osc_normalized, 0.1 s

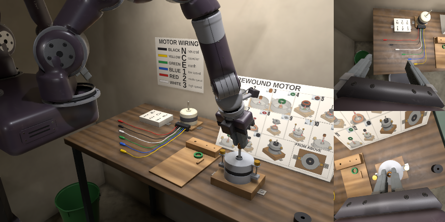R 440 -448 156, 40 -5 -91, -16 -99 -1, 15. L 402 256 293, 48 -11 -87, -22 -98 1, 94. Base. Camera -279 -745 571, 72 58 -37, 61 -79 -5

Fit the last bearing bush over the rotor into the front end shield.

[-0.003, 0.000, -0.017, 0.000, 0.000, 0.000, 1.00, 0.000, 0.000, 0.000, 0.000, 0.000, 0.000, -1.00, 0.000, 0.000, 0.000]
